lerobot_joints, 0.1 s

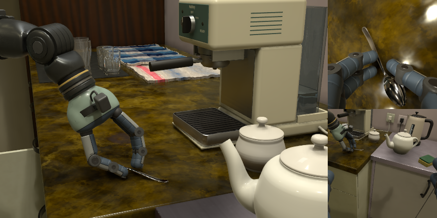R joints 16 88 117 80 -91 -13, 627 -88 192, 26 95 -18, 96 -22 18, 126, tips 0 -75 146, 12 74 147, -12 74 147. L joints 19 86 8 -4 -54 50, 572 358 22, 48 22 -85, -29 -88 -39, 11, tips 0 14 145, 12 -14 147, -12 -15 147. Torso joints 669. Camera 1025 -84 314, -61 73 -29, 77 64 -1
{"right_j1.pos": 16.2, "right_j2.pos": 87.7, "right_j3.pos": 116.5, "right_j4.pos": 79.5, "right_j5.pos": -90.7, "right_j6.pos": -13.0, "right_grip.pos": 100, "right_thumb_x.pos": 0.0, "right_thumb_y.pos": -74.9, "right_thumb_z.pos": 145.6, "right_index_x.pos": 11.5, "right_index_y.pos": 73.6, "right_index_z.pos": 146.7, "right_middle_x.pos": -11.5, "right_middle_y.pos": 73.6, "right_middle_z.pos": 146.7, "left_j1.pos": 18.6, "left_j2.pos": 86.1, "left_j3.pos": 7.6, "left_j4.pos": -3.6, "left_j5.pos": -54.3, "left_j6.pos": 49.8, "left_grip.pos": 9, "left_thumb_x.pos": 0.0, "left_thumb_y.pos": 14.0, "left_thumb_z.pos": 145.0, "left_index_x.pos": 11.5, "left_index_y.pos": -14.2, "left_index_z.pos": 146.7, "left_middle_x.pos": -11.5, "left_middle_y.pos": -14.5, "left_middle_z.pos": 147.0, "t1.pos": 668.6}

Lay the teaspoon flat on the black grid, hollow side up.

{"right_j1.pos": 16.2, "right_j2.pos": 87.7, "right_j3.pos": 116.7, "right_j4.pos": 79.5, "right_j5.pos": -90.7, "right_j6.pos": -12.9, "right_grip.pos": 100, "right_thumb_x.pos": 0.0, "right_thumb_y.pos": -74.9, "right_thumb_z.pos": 145.6, "right_index_x.pos": 11.5, "right_index_y.pos": 73.6, "right_index_z.pos": 146.8, "right_middle_x.pos": -11.5, "right_middle_y.pos": 73.6, "right_middle_z.pos": 146.8, "left_j1.pos": 18.7, "left_j2.pos": 85.8, "left_j3.pos": 8.9, "left_j4.pos": -3.6, "left_j5.pos": -54.1, "left_j6.pos": 49.7, "left_grip.pos": 5, "left_thumb_x.pos": 0.0, "left_thumb_y.pos": 10.9, "left_thumb_z.pos": 145.9, "left_index_x.pos": 11.5, "left_index_y.pos": -9.2, "left_index_z.pos": 146.7, "left_middle_x.pos": -11.5, "left_middle_y.pos": -8.5, "left_middle_z.pos": 147.0, "t1.pos": 668.3}
